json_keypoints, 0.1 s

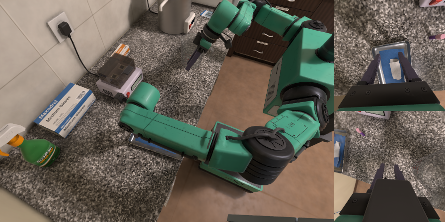R 464 44 972, 33 23 -91, 20 -96 -17, 28. L 525 373 912, 20 -1 -98, 3 -100 2, 53. Camera 323 575 1485, 22 -47 -86, -91 -42 0
{"right": {"points": [423.7, 16.1, 1081.5, 459.0, 67.3, 976.1, 468.7, 21.0, 967.8]}, "left": {"points": [500.4, 374.4, 1029.8, 525.6, 336.7, 912.8, 523.5, 409.4, 911.6]}}

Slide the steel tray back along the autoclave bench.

{"right": {"points": [423.4, 15.9, 1081.6, 458.8, 67.1, 976.3, 468.4, 20.8, 967.9]}, "left": {"points": [488.5, 361.3, 1038.8, 508.8, 338.3, 919.3, 513.2, 394.7, 922.7]}}
